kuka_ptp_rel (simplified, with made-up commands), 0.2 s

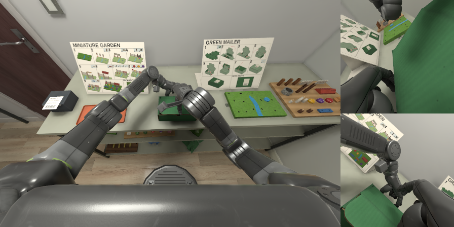R joints 32 12 -42 130 2 -100 36, 425 -32 963, 24 6 -97, 94 21 25, 96, tips 13 -14 121, 24 106 124, 6 106 125, -10 40 66, -22 39 60. L joints 59 7 -53 49 85 -67 -55, 554 -28 824, -10 -14 -98, -18 98 -12, 47, tips 15 -16 124, 24 -78 126, 6 -77 125, -10 -40 66, -22 -39 59. Torso joints 304. Base. Head 0 55. Camera 80 0 1382, 55 0 -84, 0 -100 0

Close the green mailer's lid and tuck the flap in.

R: PTP_REL {A1 3.44, A2 0.69, A3 -1.61, A4 -0.99, A5 4.87, A6 -4.51, A7 3.02}
L: PTP_REL {A1 -0.01, A2 0.04, A3 -0.01, A4 0.14, A5 -0.03, A6 0.00, A7 0.09}
L: GRIP(46.8)
